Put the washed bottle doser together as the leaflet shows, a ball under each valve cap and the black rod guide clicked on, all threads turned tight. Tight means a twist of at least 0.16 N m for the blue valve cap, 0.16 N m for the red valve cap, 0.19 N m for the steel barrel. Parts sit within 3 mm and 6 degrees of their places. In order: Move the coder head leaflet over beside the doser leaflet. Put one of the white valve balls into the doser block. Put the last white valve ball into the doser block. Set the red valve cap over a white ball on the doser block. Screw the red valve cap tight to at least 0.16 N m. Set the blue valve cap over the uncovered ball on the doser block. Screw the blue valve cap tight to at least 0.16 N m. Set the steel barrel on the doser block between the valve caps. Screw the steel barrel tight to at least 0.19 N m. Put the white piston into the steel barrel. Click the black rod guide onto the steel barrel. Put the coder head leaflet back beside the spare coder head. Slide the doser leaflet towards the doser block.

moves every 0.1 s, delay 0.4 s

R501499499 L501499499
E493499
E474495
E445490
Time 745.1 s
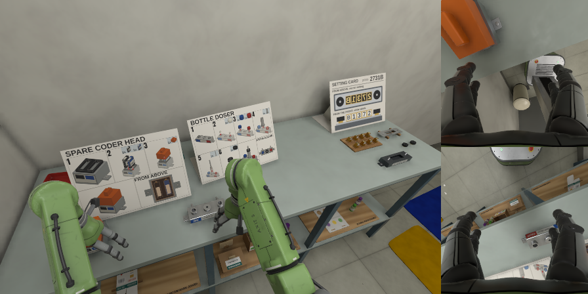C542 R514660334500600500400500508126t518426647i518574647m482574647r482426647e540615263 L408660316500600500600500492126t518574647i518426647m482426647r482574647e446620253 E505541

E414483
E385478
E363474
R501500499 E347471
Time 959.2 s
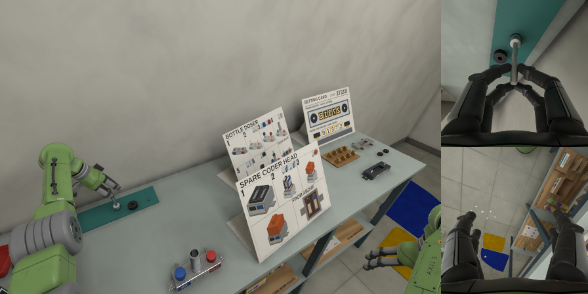C537 R622658311500600500422500563126t518426647i518574647m482574647r482426647e571615257 L393656392528590532425500566006t519511647i518488647m482495645r482505645e414600304 E504536

L543482470
L544483470
L543484470
L543485469e521506475
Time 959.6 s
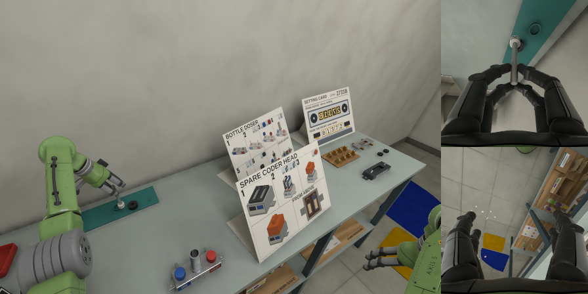C537 R622658311500600500422500563126t518426647i518574647m482574647r482426647e571615257 L406644383527590533424499565006t519511647i518488647m482495645r482505645e423604295 E504536

Re501500501 L543485469e519512479
L544486469
L544487469
L544487469
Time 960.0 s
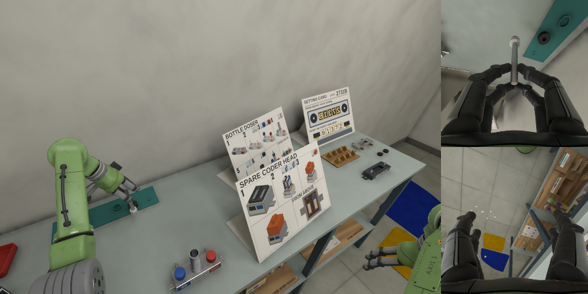C537 R622658311500600500422500563126t518426647i518574647m482574647r482426647e571616257 L427636369527590533424499565006t519511647i518488647m482495645r482505645e437609280 E504536

L544488469
L543490469
L543491469
L544492469
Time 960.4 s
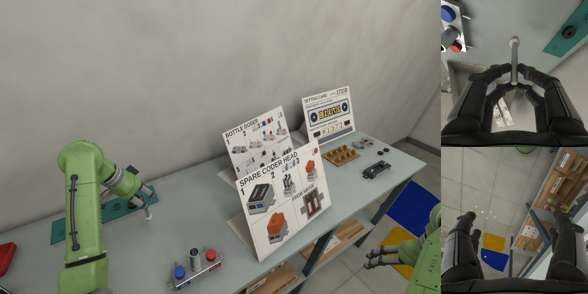C537 R622657311500600500422500563126t518426647i518574647m482574647r482426647e571614257 L443629357527590533424499565006t519511647i518488647m482495645r482505645e443610271 E504536

L545494468
L543497469
L533503476
L520508484
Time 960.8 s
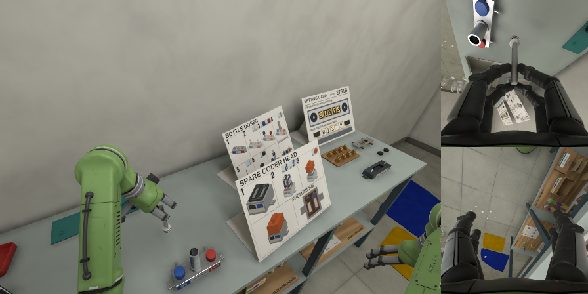C537 R622657311500600500422500563126t518426647i518574647m482574647r482426647e571614257 L462625344528590533424499565006t519511647i518488647m482495645r482505645e449615263 E504536

L509507492
L503503497
hold
hold
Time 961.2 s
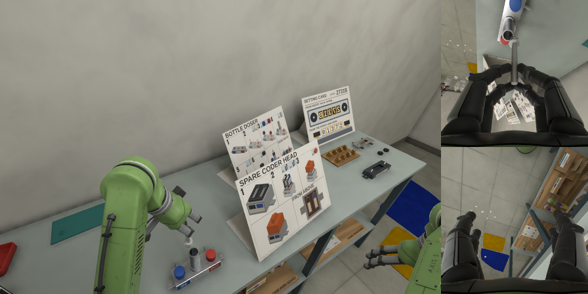C537 R622657311500600500422500563126t518426647i518574647m482574647r482426647e570614258 L480624332528590533425499566006t519511647i518488647m482495645r482505645e453619255 E504536

hold
hold
L498499499
L498500499
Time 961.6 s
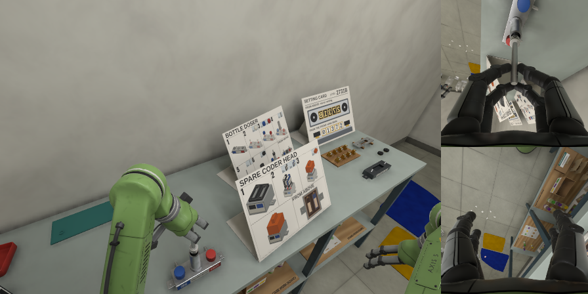C537 R622657311500600500422500563126t518426647i518574647m482574647r482426647e571614257 L482626330528591532425500566006t519511647i518488647m482495645r482505645e453620254 E504536

hold
hold
L499499499
hold
L499500499
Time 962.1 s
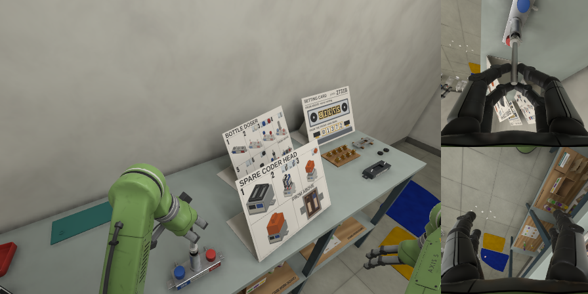C537 R622657311500600500422500563126t518426647i518574647m482574647r482426647e571614257 L482626330528591532425500566006t519511647i518488647m482495645r482505645e453620254 E504536

L499503499
L499505500
L499505500
L500505499
L500504499
L499505499
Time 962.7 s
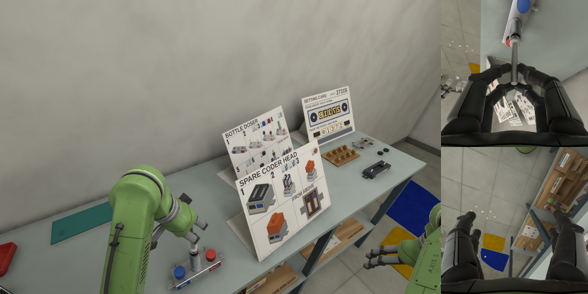C537 R622657311500600500422500563126t518426647i518574647m482574647r482426647e571614257 L482627331528591532425500566006t519511647i518488647m482495645r482505645e453621254 E504536

L499505499
L499505498
L499504498
L499502499
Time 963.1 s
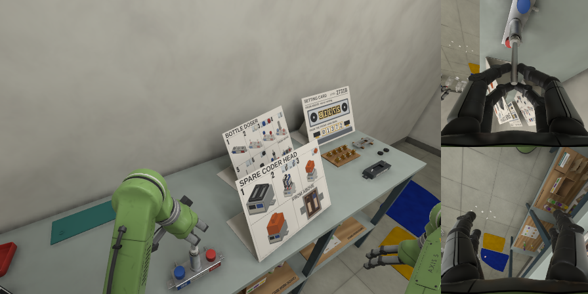C537 R622657311500600500422500563126t518426647i518574647m482574647r482426647e571614257 L482630331528591532425500566006t519511647i518488647m482495645r482505645e453623253 E504536

hold
hold
L499509499
L499519498e498506489
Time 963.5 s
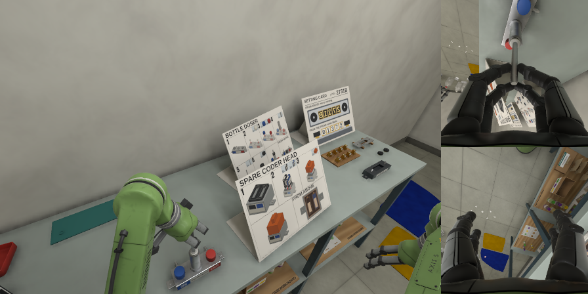C537 R622657311500600500422500563126t518426647i518574647m482574647r482426647e571614257 L482632331528591532425500566006t519511647i518488647m482495645r482505645e453624253 E504536

L499523498
L499523498
L500521499
L500518499
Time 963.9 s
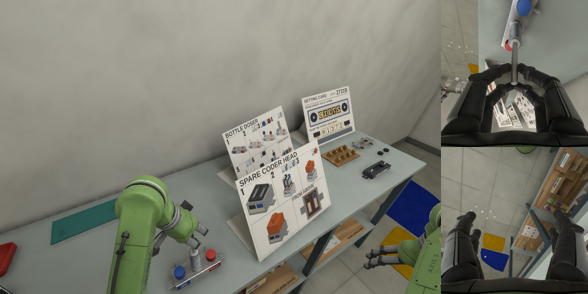C537 R622657311500600500422500563126t518426647i518574647m482574647r482426647e571614257 L482636331528591532425501566006t519511647i518488647m482495645r482505645e452626251 E504536

L499514499
L499509499
L499504499
hold
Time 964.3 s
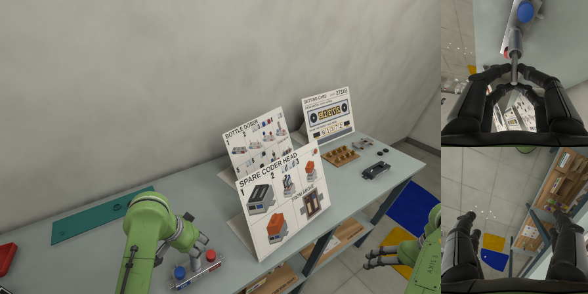C537 R622657311500600500422500563126t518426647i518574647m482574647r482426647e571614257 L482645331528591532425500566006t519511647i518488647m482495645r482505645e452631248 E504536

hold
hold
Lt500493497i500511496m500508496r500492496
Lt501500500i500501500m500501500r500499500
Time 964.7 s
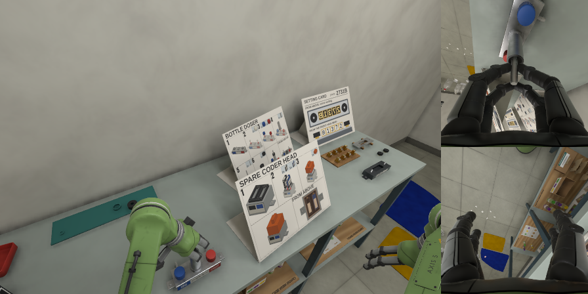C537 R622657311500600500422500563126t518426647i518574647m482574647r482426647e571614257 L482649331528590532425500566006t519511647i518488647m482495645r482505645e452633247 E504536

Lt500501500i500499500m500499500r500501500
Lt500501500i500498500m500499500r500501500
Lt500502499i500498499m500498499r500502499
Lt500502500i500498500m500498500r500502500
L500500499t500508500i500493500m500490501r500510501
Lt499512500i500488500m500484501r500516501
Lt499516500i500484500m500480501r500520501
Lt500513499i500486499m500482500r500518500
Lt500508500i500491500
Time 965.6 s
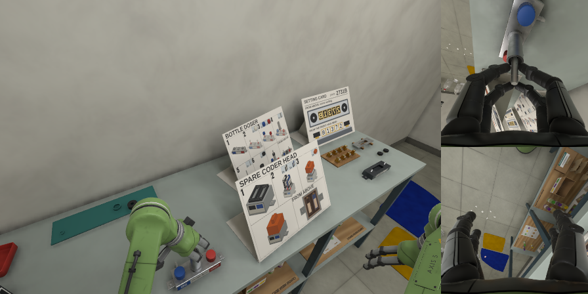C537 R622657311500600500422500563126t518426647i518574647m482574647r482426647e571614257 L482649331528591532425500566014t519515647i518485647m482491645r482509645e452633247 E504536

Li500496500r500506500
Lt500501500m500498500
hold
hold
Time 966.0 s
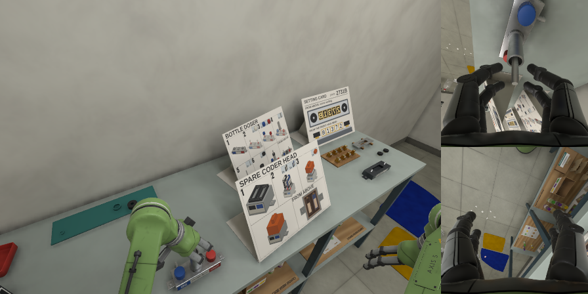C537 R622657311500600500422500563126t518426647i518574647m482574647r482426647e571614257 L482649331528591532425500566048t518532647i518468647m482470647r482530647e452633247 E504536

hold
L499493499
L499481499
L497470501
L493462504
L484469512499498501500
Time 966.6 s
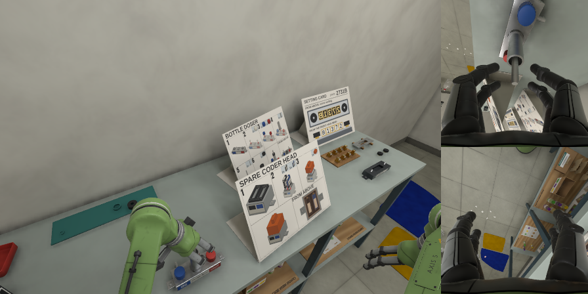C537 R622657311500600500422500563126t518426647i518574647m482574647r482426647e571614257 L482649331528591532425500566052t518534647i518466647m482466646r482534647e452633247 E504536

L470488525498497501500
L461504533498496502500
L458511535499496502500
L458513535499496502500
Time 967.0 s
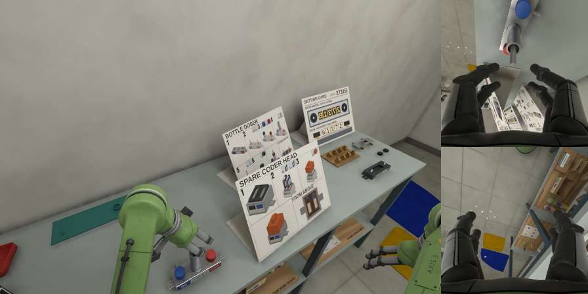C537 R622657311500600500422500563126t518426647i518574647m482574647r482426647e570614258 L480635332528591532425500566052t518534647i518466647m482466646r482534647e452624253 E504536

L458514535499495502500
L459515534499495502500
L459515533499496502500
L459515534499496502500
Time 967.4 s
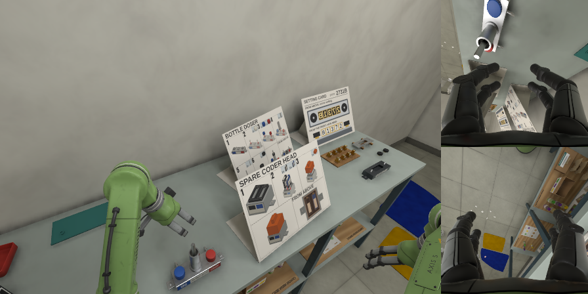C537 R622657311500600500422500563126t518426647i518574647m482574647r482426647e571614257 L466636345525592530422501562052t518534647i518466647m482466646r482534647e451622262 E504536

L459516535499495502500
L460518534499495502500
L460518534499496503500
L460518533499496503500
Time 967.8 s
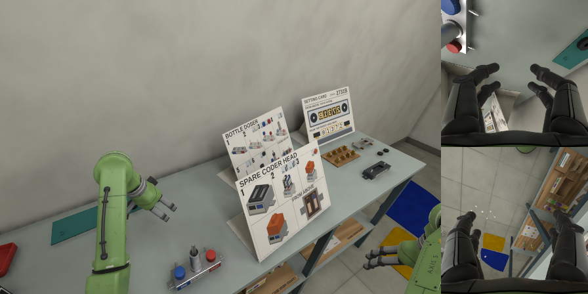C537 R622657311500600500422500563126t518426647i518574647m482574647r482426647e571614257 L446644362521594527418502557052t518534647i518466647m482466646r482534647e444621279 E504536

L461519533500495502500
L461521533500495502500
L462523532499495503500
L468523527500496503500
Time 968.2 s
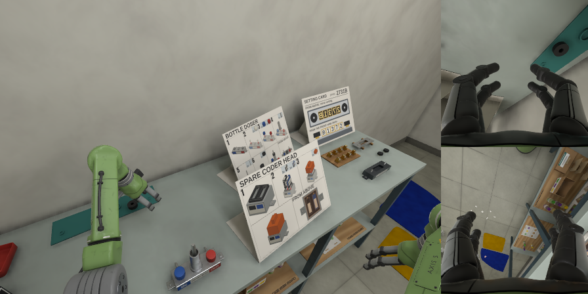C537 R622657311500600500422500563126t518426647i518574647m482574647r482426647e571614257 L429652377517595525415502552052t518534647i518466647m482466646r482534647e436618293 E504536

L478522519501497502500
L488517510501498502500
L495508503
hold
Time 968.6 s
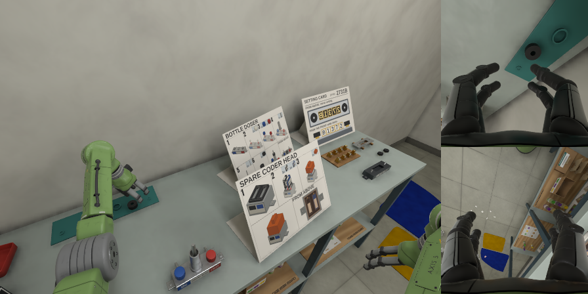C537 R622657311500600500422500563126t518426647i518574647m482574647r482426647e571614257 L414660389514596523412502547052t518534647i518466647m482466646r482534647e430612303 E504536

L501499499
hold
hold
hold
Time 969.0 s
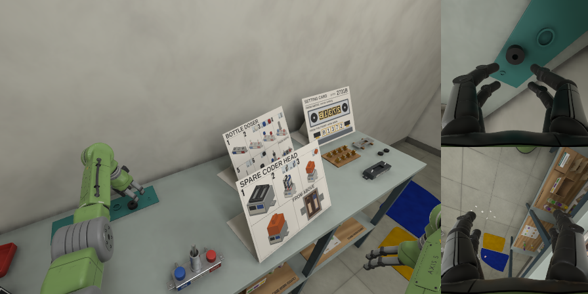C537 R622657310500600500422500563126t518426647i518574647m482574647r482426647e571614256 L408667395512597522410501544052t518534647i518466647m482466646r482534647e427609308 E504536

L501500500
hold
hold
hold
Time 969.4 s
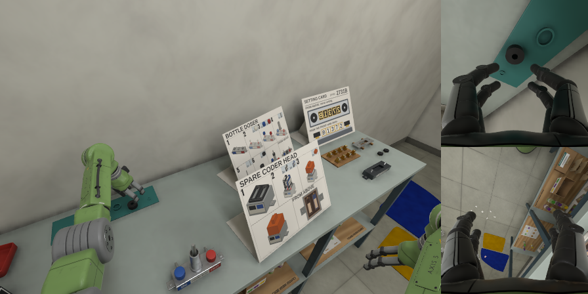C537 R622657311500600500422500563126t518426647i518574647m482574647r482426647e571614257 L408667395512597523410500544052t518534647i518466647m482466646r482534647e427610308 E504536

L501508498t500498500i500503500m500502500r500498500e500494500
Re500496501 L500517498t500493499i500510498m500510498r500490498e500498501
L500520498t500498500i500503500m500502500r500497500
L500519498i500499500r500501500
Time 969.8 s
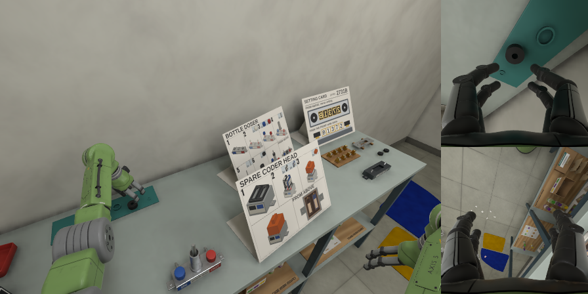C537 R622657311500600500422500563126t518426647i518574647m482574647r482426647e571614257 L408667395512597523410500544052t518534647i518466647m482466646r482534647e427609308 E504536

L500513499
L500509499
hold
L501500498
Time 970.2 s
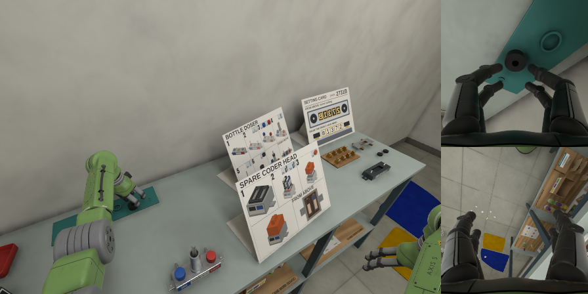C537 R622659311500600500422500563126t518426647i518574647m482574647r482426647e571615257 L408676395512597523410500544043t518530646i518472646m482471646r482529646e427611308 E504536

hold
hold
hold
hold
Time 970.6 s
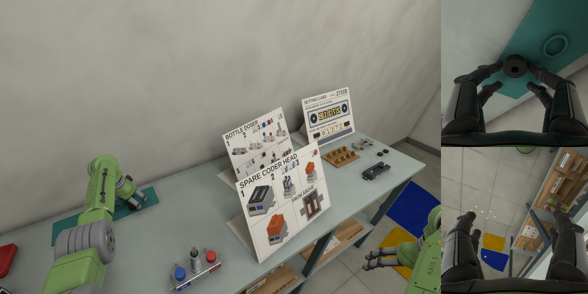C537 R622659311500600500422500563126t518426647i518574647m482574647r482426647e571615256 L408679395512597523410500544046t518531647i518469646m482469646r482532646e427612308 E504536

L500499498
hold
hold
L500499498
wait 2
Lt500495500i500505500m500505500r500495500
Lt500490500i500510500m500510500r500489500
Lt500496499i500506499m500506499r500495499
Lt500491497i500513496m500513496r500487496
Lt500486495i500522492m500519493r500482493
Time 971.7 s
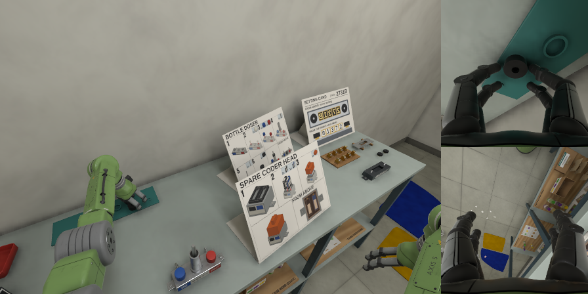C537 R622659311500600500422500563126t518426647i518574647m482574647r482426647e571615257 L408679395512597523410500544046t518531647i518469646m482469646r482531646e427612308 E504536

Lt500484495i500522493m500518494r500482494
Lt500482495i500523492m500512496r500488496
Li500524493r500494499
Li500524492
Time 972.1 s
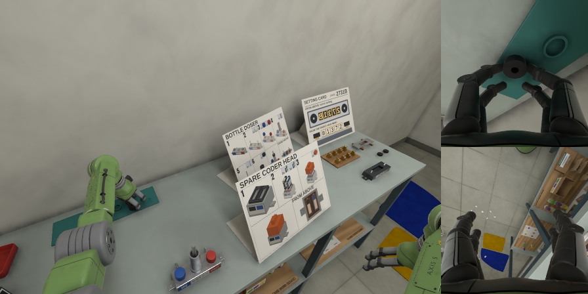C537 R622659311500600500422500563126t518426647i518574647m482574647r482426647e571615257 L408679395512597523410500544035t518526646i518475646m482482644r482519644e427612308 E504536

hold
hold
L504485495t500484495i500523492m500502500r500498499
L510471491
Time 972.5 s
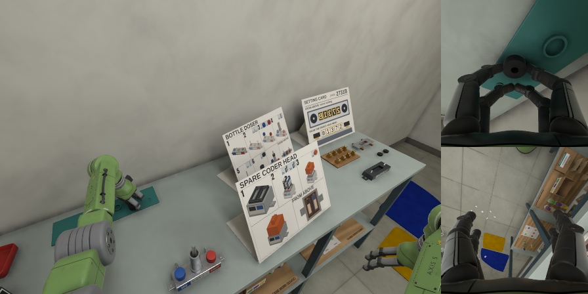C537 R622658311500600500422500563126t518426647i518574647m482574647r482426647e571615257 L408679395512597523410500544033t518524646i518475646m482494640r482507640e427612308 E504536

L520466482t500485495i500522493m500502500r500499500
L530467473i500521493m500501499
L536469468t500486495r500500501
L538472467t500486496i500520494m500500499
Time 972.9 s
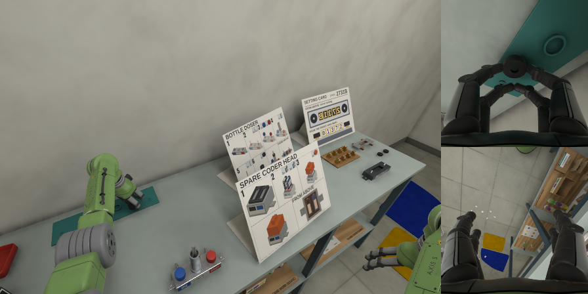C537 R622658310500600500422500563126t518426647i518574647m482574647r482426647e571615256 L410673393511597523410500544033t518524646i518475646m482493641r482507641e429613305 E504536

L538475466t500487496m500500501
L538476466m500500501
L539478466i500519494m500500501r500500499e517503476
L539478466t500488496i500518494m500499500r500501500e516502477
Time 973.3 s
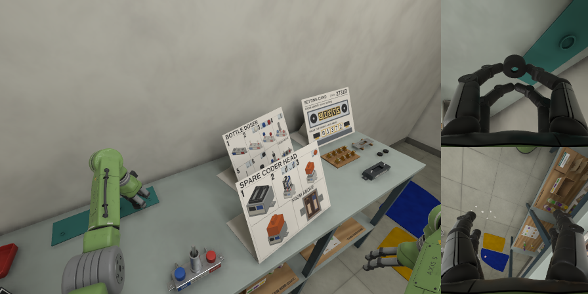C537 R622658311500600500422500563126t518426647i518574647m482574647r482426647e570615257 L422662383511596524410499544034t518524646i518475646m482493641r482507642e435618297 E504536

L539479465r500502500
L540480465i500517495
L540481465i500518494
L540481465t500486496i500520494m500501500r500498500
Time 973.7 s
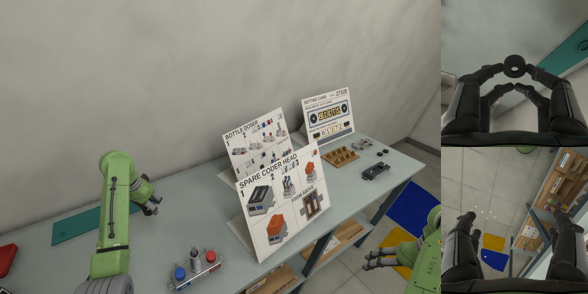C537 R622659311500600500422500563126t518426647i518574647m482574647r482426647e570615257 L439652368511596524410499544034t518525646i518475646m482492642r482508642e443622284 E504536

L540483464i500520493m500502499r500498499
L540484464r500498499e509494476
L541486464e508498480
L540489465t500487496i500519494m500500501r500501500e507499481
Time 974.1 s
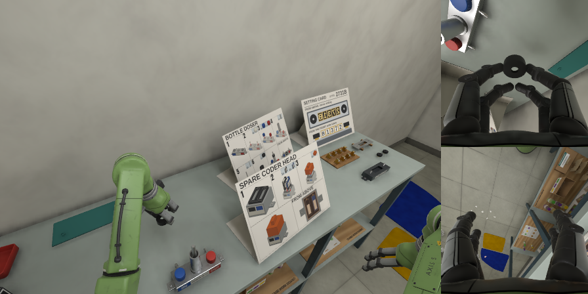C537 R622660311500600500422500563126t518426647i518574647m482574647r482426647e570615257 L456644353511596524410499544034t518525646i518475646m482492642r482509642e449621272 E504536

L531498472e504500484
L520505481e501503488
L510505490t500488496i500518495m500499500r500501501e500503494
Li500517495m500498500r500502501e500500499
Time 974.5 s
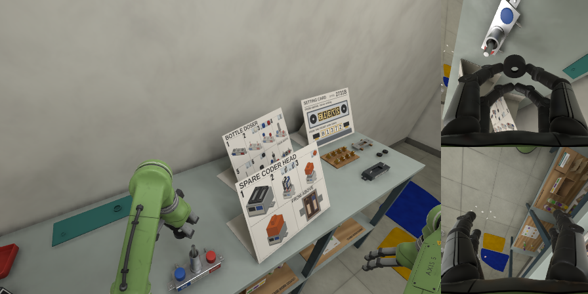C537 R622659311500600500422500563126t518426647i518574647m482574647r482426647e570615257 L473638338511596524410499544034t518525647i518475646m482493641r482508641e454620261 E504536

Lt500489497
L499500499
hold
Lt500488496i500518494m500501499r500499499
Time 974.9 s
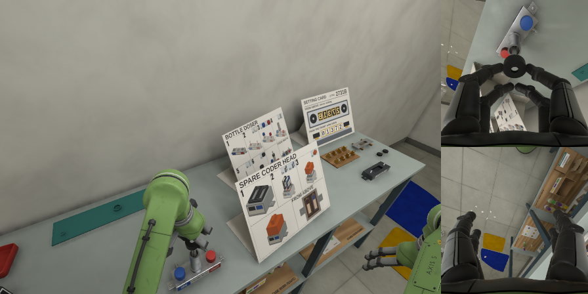C537 R622659311500600500422500563126t518426647i518574647m482574647r482426647e570615257 L481638332511597524410500544034t518525647i518475647m482492642r482509642e455620256 E504536

L499501499t500480493i500528489m500510495r500490495
L499503499t500473488i500538481m500520489r500480489
L500505499t500472488i500539481m500518490r500482490
L500505499t500470487i500541480m500519490r500481490
L499505499m500518490
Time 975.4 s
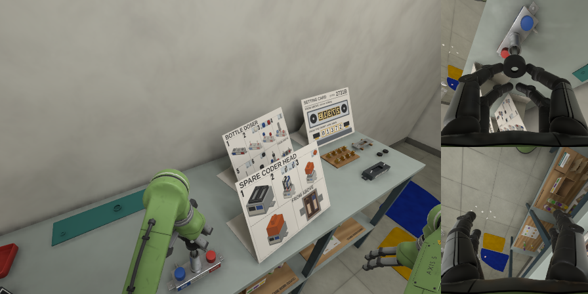C537 R622659311500600500422500563126t518426647i518574647m482574647r482426647e570615257 L481638331511597523410500544034t518525647i518475647m482491642r482510642e455620255 E504536

L499505499
L499505499t500472488i500540481m500517491r500482491
L500505499
L499505499t500474489i500538482m500515491r500484491
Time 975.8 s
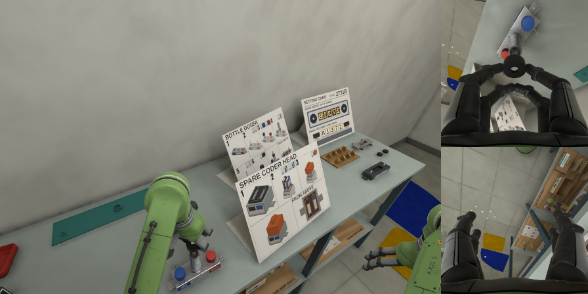C537 R622659311500600500422500563126t518426647i518574647m482574647r482426647e570615257 L481640331512597523410500544032t518523646i518475646m482495640r482506640e455622255 E504536

L499505499i500538483m500515492r500485492
L499505499t500475490i500537484r500486492
L499505499m500514492
L499506499
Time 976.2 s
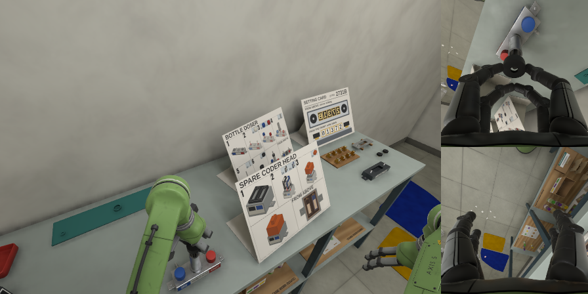C537 R622659311500600500422500563126t518426647i518574647m482574647r482426647e570615257 L482643331512597523410500544032t518523646i518475646m482495641r482505641e455623255 E504536

L499505499i500536484m500514493r500487493
L499505499
L500505499
L500505499t500476491m500513493
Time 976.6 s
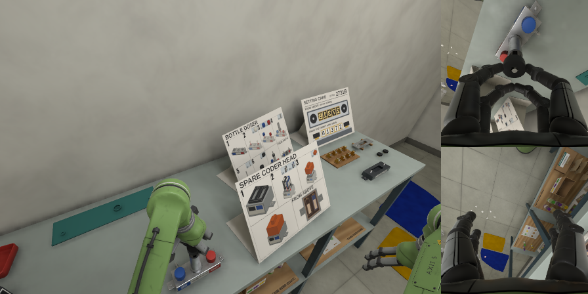C537 R622659311500600500422500563126t518426647i518574647m482574647r482426647e570615257 L481646331512597523410500544032t518523646i518475647m482495641r482505641e454626254 E504536

L499505499
L499505499
L499505499i500535485r500488494
L499505499t500477491i500534485m500512494
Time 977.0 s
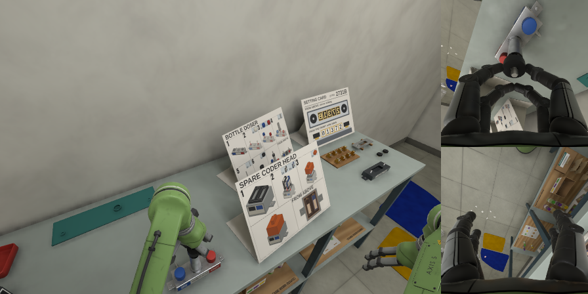C537 R622659311500600500422500563126t518426647i518574647m482574647r482426647e570615257 L482648332512597523410500544032t518523646i518475647m482495641r482505641e454627254 E504536

L499505499r500489494
L500505499i500534486
L499506499m500511494
L499499499
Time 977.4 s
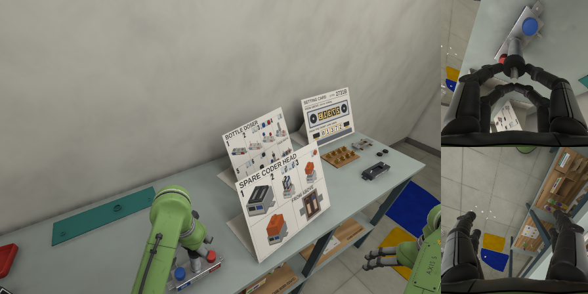C537 R622659311500600500422500563126t518426647i518574647m482574647r482426647e570615257 L481650331511597523410500544032t518523647i518475647m482495641r482505641e454628253 E504536

hold
hold
L499500499
hold
